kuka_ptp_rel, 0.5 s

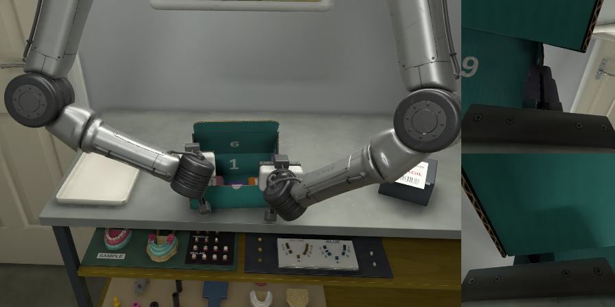R joints -39 16 -51 83 -127 -64 133, 68 -87 101, 98 7 -16, -7 100 2, 2. L joints -20 28 -87 95 -84 -92 116, 47 112 120, 92 11 -39, -13 99 -2, 2. Torso joints 725. Base. Camera -780 -22 704, 82 5 -57, 5 -100 0

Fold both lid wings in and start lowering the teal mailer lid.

R: GRIP(0.0)
L: GRIP(18.3)
